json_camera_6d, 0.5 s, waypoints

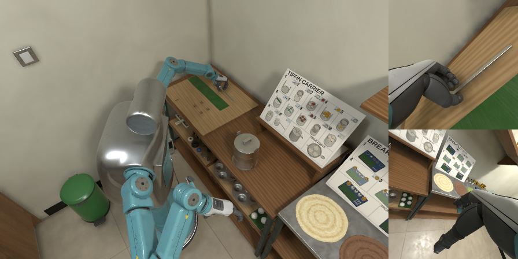R 101 313 906, 9 65 75, 100 -3 -9, 96, tips 15 -12 123, 21 106 124, 4 106 125. L 197 -290 1783, 6 62 78, -86 43 -28, 24, tips 15 -27 124, 24 -67 125, 6 -66 125. Base. Camera 1947, -9 -65 -75
{"right": {"position": [0.101, 0.313, 0.906], "rotation": [0.037, -0.758, 0.651, 0.995, -0.029, -0.090], "gripper": 0.096, "thumb": [0.015, -0.012, 0.123], "index": [0.021, 0.106, 0.124], "middle": [0.004, 0.106, 0.125]}, "left": {"position": [0.197, -0.290, 1.783], "rotation": [0.512, 0.650, -0.561, -0.856, 0.434, -0.279], "gripper": 0.024, "thumb": [0.015, -0.027, 0.124], "index": [0.024, -0.067, 0.125], "middle": [0.006, -0.066, 0.125]}, "base": [0.000, 0.000, 0.000]}

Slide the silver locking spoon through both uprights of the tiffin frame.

{"right": {"position": [0.101, 0.313, 0.906], "rotation": [0.037, -0.758, 0.652, 0.995, -0.029, -0.090], "gripper": 0.096, "thumb": [0.015, -0.012, 0.123], "index": [0.021, 0.106, 0.124], "middle": [0.004, 0.106, 0.125]}, "left": {"position": [0.196, -0.290, 1.784], "rotation": [0.513, 0.651, -0.560, -0.856, 0.433, -0.281], "gripper": 0.014, "thumb": [0.015, -0.033, 0.124], "index": [0.024, -0.062, 0.125], "middle": [0.007, -0.059, 0.125]}, "base": [0.000, 0.000, 0.000]}
